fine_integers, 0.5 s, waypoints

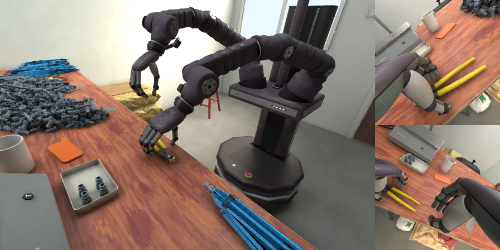R 804 -120 143, -1 13 -99, 100 -5 -2, 18, tips 15 26 139, 21 59 141, 4 58 141, -13 59 136, -27 62 121. L 860 33 20, 2 -13 -99, -98 22 -5, 67, tips 15 -1 140, 21 -83 141, 4 -83 141, -12 -84 136, -27 -86 121. Camera 1142 476 391, -58 -65 -49, -76 65 3
80395,-12049,14329,-22068,-20900,-1248,1777,1527,2586,13932,2098,5878,14055,407,5848,14061,-1251,5923,13604,-2736,6170,12099,86001,3289,2011,19199,-23988,1818,6714,1503,-85,13973,2096,-8310,14066,415,-8289,14060,-1243,-8439,13595,-2728,-8645,12052

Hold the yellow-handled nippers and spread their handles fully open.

80384,-12053,14340,-22067,-20902,-1249,1775,1524,2562,13936,2096,5887,14055,408,5779,14051,-1253,5917,13607,-2738,6165,12102,85868,3305,1624,19193,-23991,1815,4541,1495,-1288,13966,2096,-7110,14066,415,-7089,14060,-1243,-7239,13595,-2728,-7445,12052
